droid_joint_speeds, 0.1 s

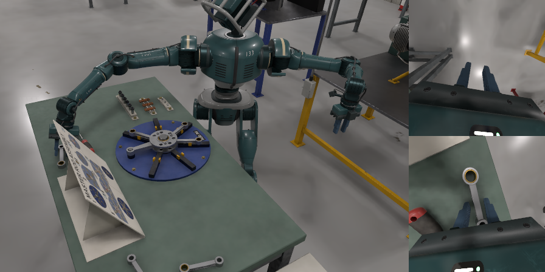R joints 96 74 -121 45 -74 55 -48, 444 -734 24, 25 -21 -94, 27 -92 28, 32. L joints 84 79 -74 102 91 -100 40, 409 429 140, 0 0 -100, -28 96 0, 28. Torso joints 403. Base. Camera 1544 -217 955, -80 5 -60, 3 100 4

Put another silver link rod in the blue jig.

[0.00, 0.00, 0.00, 0.00, 0.00, 0.00, 0.00, 0.71, 0.00, 0.00, 0.00, 0.00, 0.00, 0.00, 0.00, 0.75, 0.000, 0.000, 0.000, 0.00]
